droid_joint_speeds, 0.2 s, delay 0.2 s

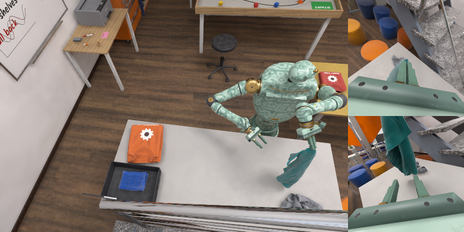R joints 44 66 -54 134 -145 24 20, 456 -123 265, 60 76 -26, 78 -62 1, 40. L joints 139 -1 -102 58 126 -125 126, 585 63 578, 64 42 -64, 54 -84 0, 2. Torso joints 343. Base. Camera 1206 -483 1766, -50 -18 -85, -19 98 -9

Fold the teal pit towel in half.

[0.00, 0.00, 0.00, 0.00, 0.00, 0.00, 0.00, 0.63, 0.00, 0.00, 0.00, 0.00, 0.00, 0.00, 0.00, 1.00, 0.000, 0.000, 0.000, 0.00]
